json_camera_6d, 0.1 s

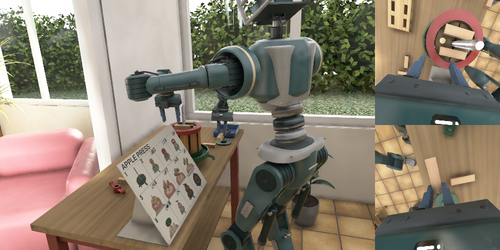R 187 48 1665, -2 99 11, -94 -6 34, 21. L -75 -27 1409, 13 87 48, 94 5 -33, 61. Base. Camera 648, -6 -95 -30
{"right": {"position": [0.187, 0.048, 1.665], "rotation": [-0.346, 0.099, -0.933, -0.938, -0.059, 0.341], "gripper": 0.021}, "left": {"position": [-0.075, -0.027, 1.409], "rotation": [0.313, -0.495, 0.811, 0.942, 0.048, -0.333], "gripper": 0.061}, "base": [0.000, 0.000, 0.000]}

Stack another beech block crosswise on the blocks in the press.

{"right": {"position": [0.164, 0.011, 1.633], "rotation": [-0.347, 0.095, -0.933, -0.938, -0.051, 0.344], "gripper": 0.000}, "left": {"position": [-0.127, -0.012, 1.398], "rotation": [0.312, -0.493, 0.812, 0.942, 0.046, -0.334], "gripper": 0.041}, "base": [0.000, 0.000, 0.000]}
